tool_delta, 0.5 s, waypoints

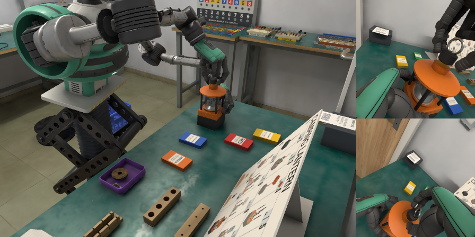R 119 378 894, -1 100 0, 89 1 -45, 32, tips 15 23 124, 24 70 125, 6 70 125, -10 40 65, -21 39 59. L 127 502 907, -42 55 -72, -86 1 51, 70, tips 16 -5 125, 23 -90 127, 6 -90 125, -10 -43 56, -22 -42 51. Base. Camera 561, 0 52 86, 100 1 0

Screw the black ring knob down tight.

R499500499500500383501t500500500i500500500m500500500r499500500l500500500 L500500500500500500485t501475498i499512501m500512499r500501500l501501501 B500500500
